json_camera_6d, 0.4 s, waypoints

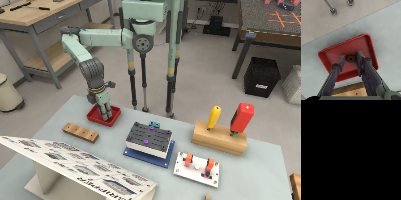R -214 61 811, 1 72 70, 75 46 -48, 32. Base. Camera 631, -2 -72 -70
{"arm": {"position": [-0.214, 0.061, 0.811], "rotation": [0.663, -0.525, 0.534, 0.749, 0.456, -0.481], "gripper": 0.032}, "base": [0.000, 0.000, 0.000]}

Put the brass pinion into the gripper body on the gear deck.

{"arm": {"position": [-0.225, 0.046, 0.787], "rotation": [0.662, -0.526, 0.533, 0.749, 0.456, -0.481], "gripper": 0.036}, "base": [0.000, 0.000, 0.000]}
